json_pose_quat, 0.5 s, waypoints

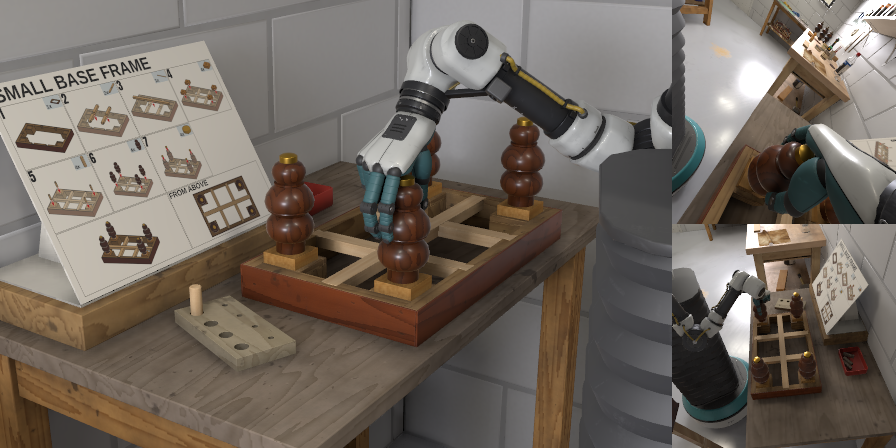R 392 -217 141, 0 0 -100, 42 91 0, 59, tips 15 10 124, 24 85 125, 6 82 125, -10 43 56, -22 42 51. Base. Camera 179 951 566, 23 -91 -34, -97 -24 -1
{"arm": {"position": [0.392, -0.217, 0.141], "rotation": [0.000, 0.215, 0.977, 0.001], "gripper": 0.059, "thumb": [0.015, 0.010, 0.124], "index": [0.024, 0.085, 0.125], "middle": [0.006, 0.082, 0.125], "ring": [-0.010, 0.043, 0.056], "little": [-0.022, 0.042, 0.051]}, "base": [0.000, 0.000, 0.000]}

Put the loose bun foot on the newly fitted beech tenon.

{"arm": {"position": [0.391, -0.217, 0.139], "gripper": 0.078, "thumb": [0.015, -0.002, 0.124], "index": [0.024, 0.097, 0.125], "middle": [0.006, 0.095, 0.125], "ring": [-0.010, 0.042, 0.058], "little": [-0.021, 0.041, 0.051]}}
